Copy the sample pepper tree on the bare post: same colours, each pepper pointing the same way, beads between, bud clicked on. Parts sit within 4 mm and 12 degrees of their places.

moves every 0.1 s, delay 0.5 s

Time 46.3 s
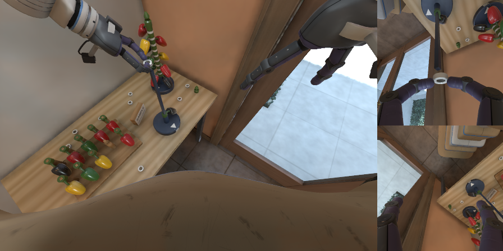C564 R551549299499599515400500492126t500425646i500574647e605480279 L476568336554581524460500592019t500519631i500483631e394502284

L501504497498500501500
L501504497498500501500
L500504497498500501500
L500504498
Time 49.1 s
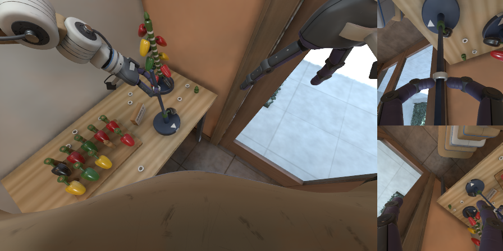C564 R551549299499599515400500492126t500425646i500574647e605480279 L476596335553582519461503592017t500518630i500484631e396515291

L500539498
L500530499
L500520499
L500512499t500490494i500516491
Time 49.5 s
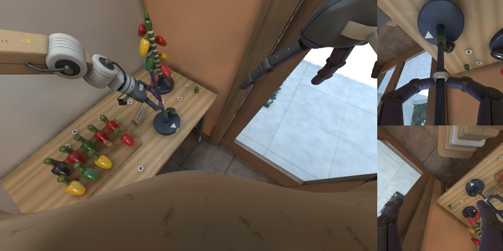C564 R551548299499599515400500492126t500425646i500574647e605480279 L476619335553583519461503592017t500518630i500484631e399531295

L500508499t500494497i500510495
Lt500495497i500508496
L500501498
Lt500494497i500510495
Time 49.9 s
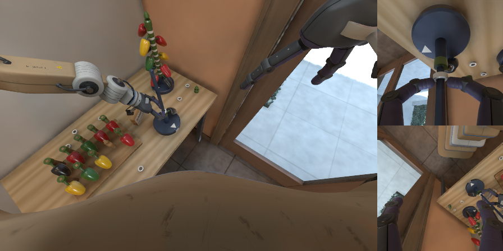C564 R551548299499599515400500492126t500425646i500574647e605480279 L476632335553582519461503592017t500518630i500484631e401539296

hold
Lt500495497i500508496
Lt500498499i500503499
Lt500501500i500499500
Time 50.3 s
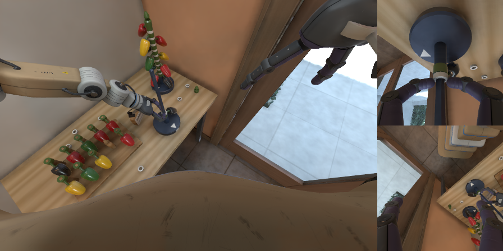C564 R551549299499599515400500492126t500425646i500574647e605480279 L476635335553582520461503592018t500518630i500484631e402543296

Lt500504500i500497500
Lt500506500i500494500
Lt500511501i500488500
L500498499t500507501i500491500
Lt500503500
L498497499
L492491496e494491498
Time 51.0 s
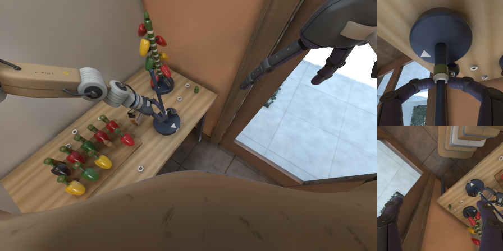C564 R551549299499599515400500492126t500425646i500574647e605480279 L476636335553582520461503592024t500522630i500482631e402543296

L484484491
L473480487500500501500
L462481483500501501500
L454485479500502501500e462492472
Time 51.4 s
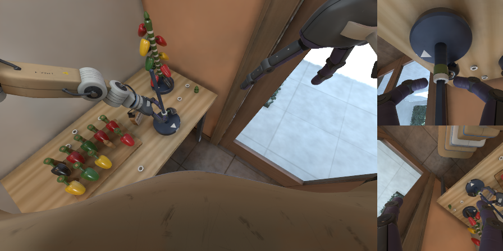C564 R551548299499599515400500492126t500425646i500574647e605480279 L476635335553582520461503592039t500529630i500473631e402543296

L449491477500503501500e461497466
L448497476499503501500e465502463
L447501476499503501500
L445503475500503501500
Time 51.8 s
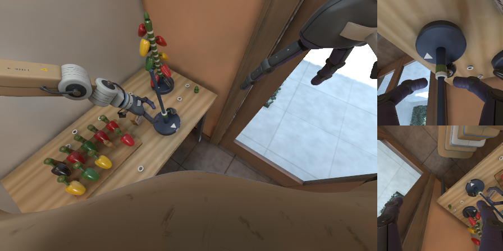C564 R551549299499599515400500492126t500425646i500574647e605480279 L467629331552583520461502592039t500528630i500473631e395537293

L447503475500503502500e477502462
L448501476499504502500
L448500476499504502500
L447498478500505502500
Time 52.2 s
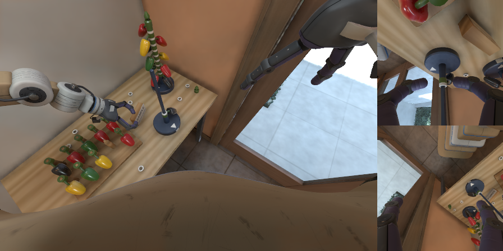C564 R551549299499599515400500492126t500425646i500574647e606481280 L442627320552584518465502594039t500528630i500473631e375536274

L447498478500505502500
L447498479499506502500
L445497479499507502500
L445497481500507502500
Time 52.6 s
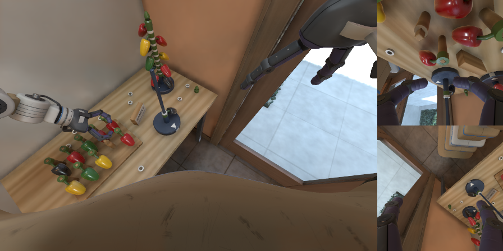C564 R551548299499599515400500491126t500425646i500574647e606480280 L421628311551585515469501595039t500528630i500473631e368535261

L447499482500507502500
L451501484499507503500
L458504487500507503500e504506516
L473508491e503510515
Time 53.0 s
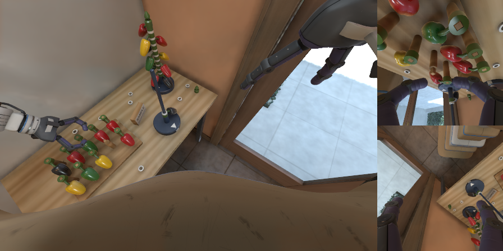C564 R551549299499599515400500492126t500425646i500574647e606480280 L398628302550586511477501597039t500528630i500473631e364535248

L488511494499502501500
L496507497
hold
hold
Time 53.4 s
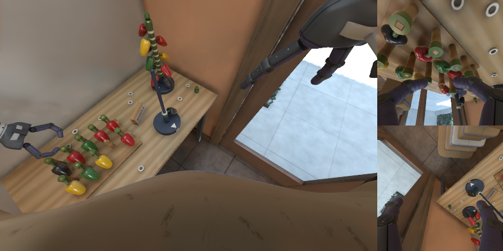C564 R551549299499599515400500492126t500425646i500574647e606480280 L376628295549587507486500599039t500528630i500473631e363534248

hold
hold
L502498500
hold
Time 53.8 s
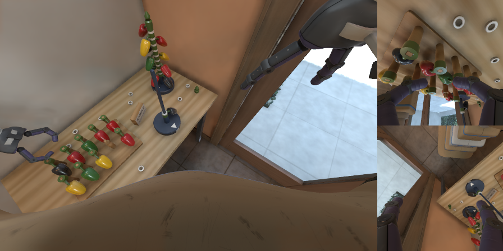C564 R551549299499599515400500492126t500425646i500574647e606481280 L370632293549587505489501599039t500528630i500473631e365538252

L502498500
hold
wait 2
L507508499
L512517499501501501500
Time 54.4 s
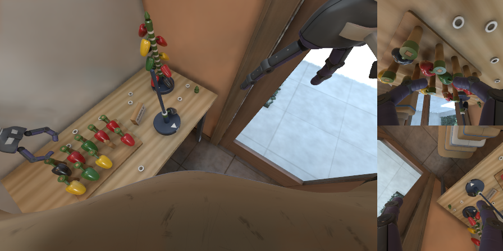C564 R551549299499599515400500492126t500425646i500574647e606481280 L370632293549587505489501599039t500528630i500473631e365538252

L510518499
L505514499
L502510499
L501506499
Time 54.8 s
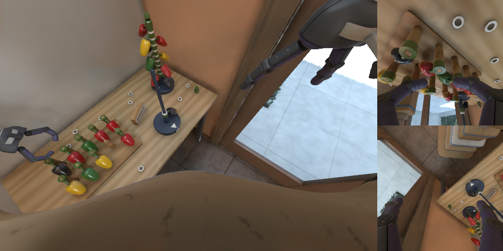C564 R551549299499599515400500492126t500425646i500574647e606481280 L371634293549587505490500599039t500528630i500473631e365538252

L501503499
hold
L501498499
hold
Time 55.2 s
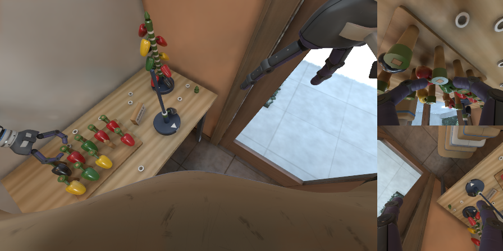C564 R551549299499599515400500492126t500425646i500574647e606481280 L373641293548588505491500600039t500528630i500473631e366541253

hold
hold
Lt500488500i500512500
Lt500494498i500508497
Lt500497500i500504500
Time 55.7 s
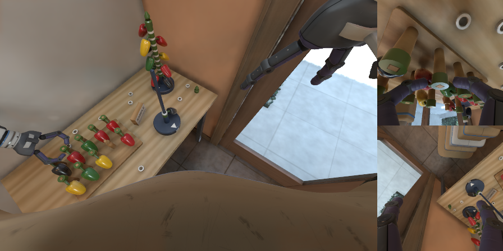C564 R551549299499599515400500492126t500425646i500574647e606481280 L373642293548588505490500600039t500528630i500473631e366542254

Lt500503499i500502499
Lt500495497i500513494
Lt500487493i500523487
Lt500484491i500527482
Lt500486492i500525483
Lt500483491i500527483
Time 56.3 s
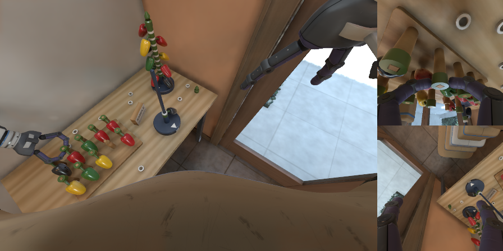C564 R551549299499599515400500492126t500425646i500574647e606481280 L373642293548588505490500600026t500522630i500479630e366542253

Lt500484492i500526484
Lt500485492
Lt500486493i500525485
Lt500487493i500523486
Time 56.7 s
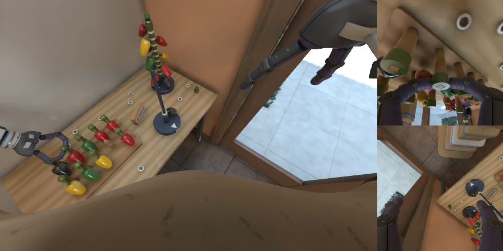C564 R551549299499599515400500492126t500425646i500574647e606481280 L373642293548588505490500600021t500520628i500482629e366542254

L501492500t500488494i500522488
L501480500t500489494i500521488
L501466500t500489495i500520489
L501455499t500490495
L509449500i500519489
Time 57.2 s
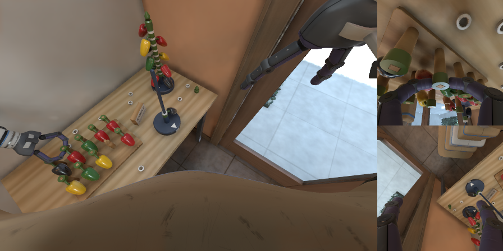C564 R551549299499599515400500492126t500425646i500574647e606481280 L373642293548588505490500600021t500520629i500482630e366542254

L522449504499500499500t500490495i500518490
L534453508499499499500
L545459512t500491495
L551465514499499499500
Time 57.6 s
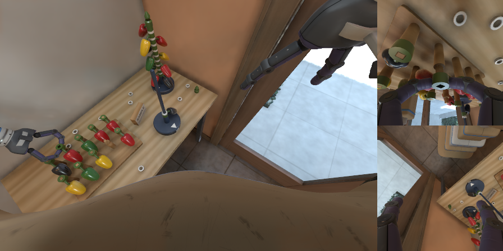C564 R551549299499599515400500492126t500425646i500574647e606481280 L373632294547588506490499600021t500520629i500482630e364536248

L554469514499499499500
L555471513499499499500
L556472513499499499500
L556473513e505487524
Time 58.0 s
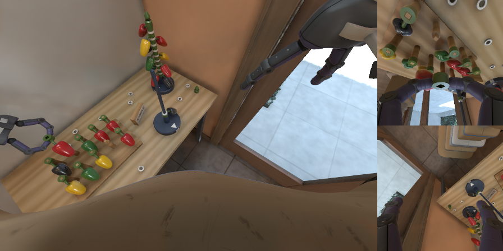C564 R551549299499599515400500492126t500425646i500574647e606481280 L383612297547588506489499599021t500520629i500482630e362532242

L556474511500499498500
L558473510
L557474509
L558473509499500499500
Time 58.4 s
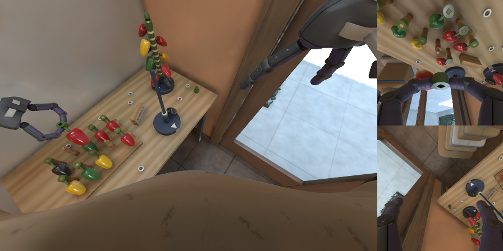C564 R551549299499599515400500492126t500425646i500574647e606481280 L403601302547588506487500599021t500520629i500483630e363530245

L557474509499500498500e522481537
L555474511
L553473515
L548473524
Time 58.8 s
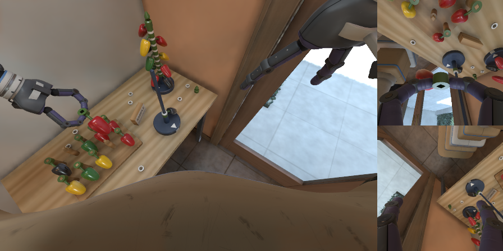C564 R551549299499599515400500492126t500425646i500574647e606480280 L426591308548588507486500599021t500521629i500483630e366525256

L542474534500501498500
L536478539
L529485538
L522492530
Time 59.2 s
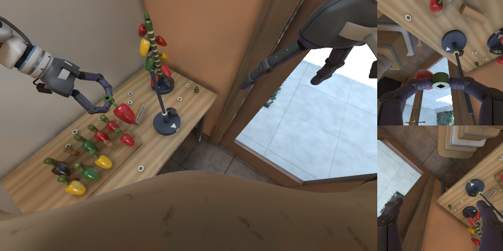C564 R551549299499599515400500492126t500425646i500574647e605480280 L453578313548587506486502599021t500521629i500483630e379515276

L518499520
L511503509
hold
L500499500500500499500
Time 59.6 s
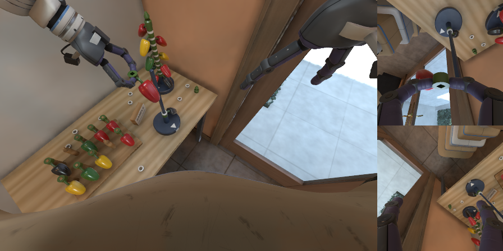C564 R551549299499599515400500492126t500425646i500574647e605480279 L470569328550587504487503599021t500521629i500483630e396509289

hold
hold
hold
L500499498
